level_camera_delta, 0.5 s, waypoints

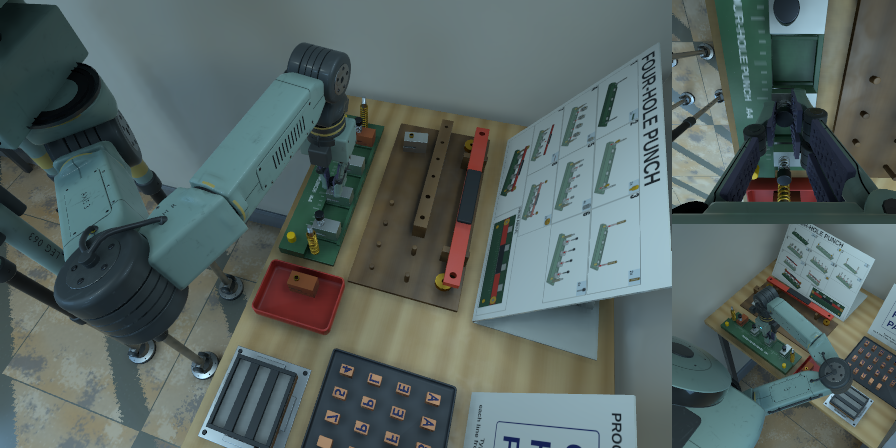R -47 617 473, 0 100 0, 95 0 -31, 14. Base. Camera 687, -6 85 52, 100 7 0

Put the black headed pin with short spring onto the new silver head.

R501500501500500500516 B500500500
